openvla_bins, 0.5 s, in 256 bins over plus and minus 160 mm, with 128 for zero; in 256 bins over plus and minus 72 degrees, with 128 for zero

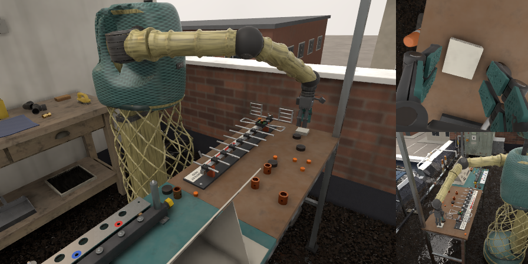R 568 -56 1299, 5 90 44, -58 38 -72, 65. Base. Camera 616, -5 -90 -44

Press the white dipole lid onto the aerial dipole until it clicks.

130 152 140 128 128 128 147 128 128 128
